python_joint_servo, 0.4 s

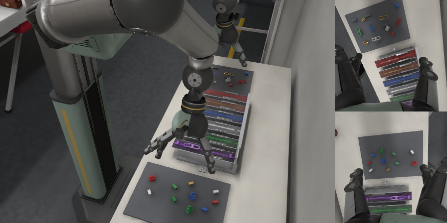R joints 120 29 -137 129 -72 2 0, 399 -283 138, -1 -37 -93, -100 2 0, 126, tips 0 -76 145, 23 103 129, 0 74 147, -23 103 129. L joints 123 24 -124 130 -74 8 -15, 421 194 190, 10 27 -96, 93 -37 -1, 126, tips 0 76 145, 23 -101 131, 0 -74 147, -23 -101 131. Torso joints 804. Base. Camera 511 -760 761, -23 70 -67, 95 31 0
right.servo_j([2.089, 0.507, -2.383, 2.252, -1.259, 0.043, 0.002])
right.gripper.move(0.126)
right.move_thumb(0.000, -0.076, 0.145)
right.move_index(0.023, 0.103, 0.129)
right.move_middle(0.000, 0.074, 0.147)
right.move_ring(-0.023, 0.103, 0.129)
left.servo_j([2.140, 0.421, -2.162, 2.261, -1.284, 0.137, -0.256])
left.gripper.move(0.126)
left.move_thumb(0.000, 0.076, 0.145)
left.move_index(0.023, -0.101, 0.131)
left.move_middle(0.000, -0.074, 0.147)
left.move_ring(-0.023, -0.101, 0.131)
torso.move(0.804)
base.move(0.000, 0.000, 0.000)

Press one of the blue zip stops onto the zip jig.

right.servo_j([2.087, 0.506, -2.384, 2.252, -1.259, 0.041, 0.002])
right.move_thumb(0.000, -0.075, 0.145)
right.move_index(0.023, 0.102, 0.129)
right.move_ring(-0.023, 0.102, 0.129)
left.servo_j([2.051, 0.477, -2.292, 2.247, -1.315, 0.053, -0.013])
left.move_index(0.023, -0.103, 0.129)
left.move_ring(-0.023, -0.103, 0.129)
torso.move(0.805)
